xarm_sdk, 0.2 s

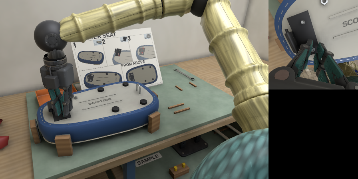R 663 -81 143, 1 0 -100, -85 -53 -1, 15. Camera 113 211 521, 57 -67 -47, -76 -65 0
arm.set_servo_cartesian([663.0, -81.0, 142.9, -179.5, -0.1, -58.2])
arm.set_gripper_position(114)

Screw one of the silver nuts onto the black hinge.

arm.set_servo_cartesian([663.6, -80.1, 136.6, -179.5, -0.1, -41.7])
